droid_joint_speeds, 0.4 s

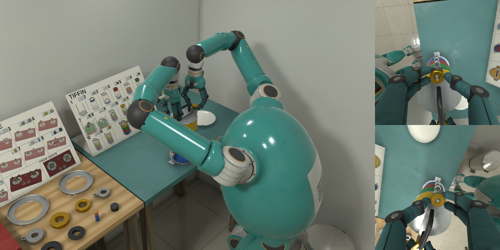R joints 130 73 -74 123 123 -95 -103, 345 -146 1107, 0 -1 -100, -100 -6 0, 26, tips 0 -22 145, 12 21 147, -12 20 146. L joints 132 43 -75 99 -63 93 59, 391 -14 1104, 1 -1 -100, 89 -46 1, 25, tips 0 22 145, 12 -20 146, -12 -21 146. Torso joints 439. Base. Camera -191 1120 1945, 34 -75 -57, -91 -41 0

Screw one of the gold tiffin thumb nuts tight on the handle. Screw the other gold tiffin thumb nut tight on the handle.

[-0.15, -0.05, 0.20, -0.02, -0.03, -0.10, -1.26, 0.78, 0.000, 0.000, 0.000, 0.000, 0.002, 0.000, 0.000, 0.005, 0.003, 0.18, 0.05, -0.23, 0.01, 0.14, -0.17, 1.23, 0.79, 0.000, 0.003, 0.000, 0.000, -0.005, 0.000, 0.000, 0.000, 0.000, -0.002, 0.000, 0.000, 0.000]
